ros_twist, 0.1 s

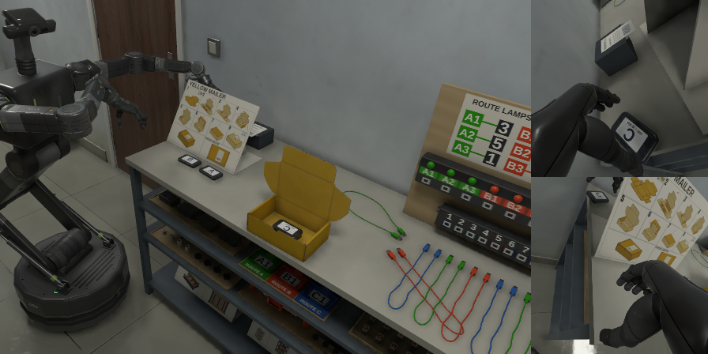R 299 202 978, 1 1 -100, 76 65 1, 71, tips 15 4 124, 21 89 125, 4 90 125, -12 90 122, -27 92 108. L 495 618 920, 7 -6 -100, -98 16 -8, 96, tips 15 9 124, 21 -102 125, 4 -104 125, -13 -104 121, -28 -103 103. Base. Camera 1336 -1150 1805, -25 80 -54, 94 34 7

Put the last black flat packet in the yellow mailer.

right_twist: {linear: {x: 0.000, y: 0.000, z: 0.000}, angular: {x: 0.00, y: 0.00, z: 0.00}}
right_gripper: {position: 0.071}
right_thumb: {thumb_x: 0.000, thumb_y: 0.000, thumb_z: 0.000}
right_index: {index_x: 0.000, index_y: 0.000, index_z: 0.000}
right_middle: {middle_x: 0.000, middle_y: 0.000, middle_z: 0.000}
right_ring: {ring_x: 0.000, ring_y: 0.000, ring_z: 0.000}
right_little: {little_x: 0.000, little_y: 0.000, little_z: 0.000}
left_twist: {linear: {x: 0.013, y: 0.034, z: -0.030}, angular: {x: 0.17, y: -0.35, z: -0.36}}
left_gripper: {position: 0.085}
left_thumb: {thumb_x: 0.000, thumb_y: 0.000, thumb_z: 0.000}
left_index: {index_x: -0.001, index_y: 0.018, index_z: 0.004}
left_middle: {middle_x: 0.000, middle_y: 0.031, middle_z: 0.000}
left_ring: {ring_x: 0.000, ring_y: 0.014, ring_z: 0.000}
left_little: {little_x: 0.000, little_y: 0.000, little_z: 0.000}
cmd_vel: {linear: {x: 0.000, y: 0.000}, angular: {z: 0.00}}
